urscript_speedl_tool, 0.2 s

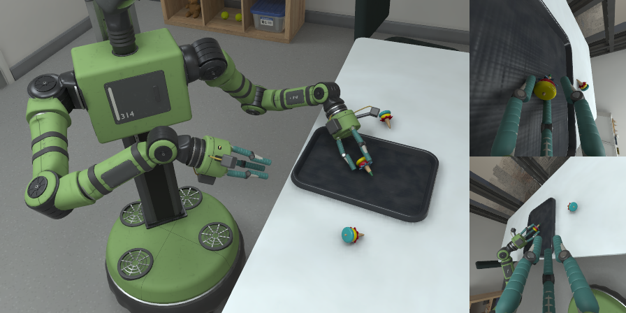R 25 672 686, 90 43 9, -5 30 -95, 23. L 312 839 869, 36 47 -81, 19 -88 -43, 48. Camera 1618, -4 68 73, 100 6 0

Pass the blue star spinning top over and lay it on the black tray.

speedl(in_tool([0.000, 0.000, 0.000, 0.00, 0.00, 0.00]), a=5) # right
rq_move(198) # right
speedl(in_tool([0.001, 0.002, -0.027, 0.00, 0.00, 0.00]), a=5) # left
rq_move(134) # left
